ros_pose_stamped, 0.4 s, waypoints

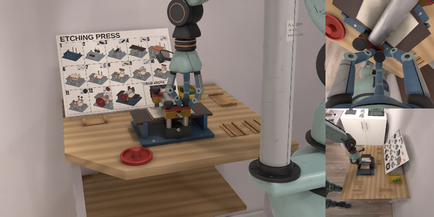R 360 214 124, -1 0 -100, 10 -100 0, 22, tips 0 -20 146, 16 9 145, -17 8 146. Base. Camera -558 561 482, 89 -27 -36, -30 -95 -2
pose: {position: {x: 0.3595, y: 0.2141, z: 0.1235}, orientation: {x: 0.999, y: 0.049, z: -0.003, w: 0.002}}
gripper: {position: 0.0221}
thumb: {thumb_x: 0.0000, thumb_y: -0.0197, thumb_z: 0.1458}
index: {index_x: 0.0160, index_y: 0.0093, index_z: 0.1449}
middle: {middle_x: -0.0174, middle_y: 0.0077, middle_z: 0.1459}
base: {forward: 0.0000, left: 0.0000, turn_left: 0.000}

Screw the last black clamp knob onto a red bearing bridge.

pose: {position: {x: 0.3599, y: 0.2141, z: 0.1235}, orientation: {x: 0.932, y: -0.363, z: 0.000, w: 0.003}}
gripper: {position: 0.0243}
thumb: {thumb_x: 0.0000, thumb_y: -0.0215, thumb_z: 0.1456}
index: {index_x: 0.0182, index_y: 0.0101, index_z: 0.1451}
middle: {middle_x: -0.0192, middle_y: 0.0090, middle_z: 0.1460}
base: {forward: -0.0002, left: -0.0001, turn_left: 0.000}
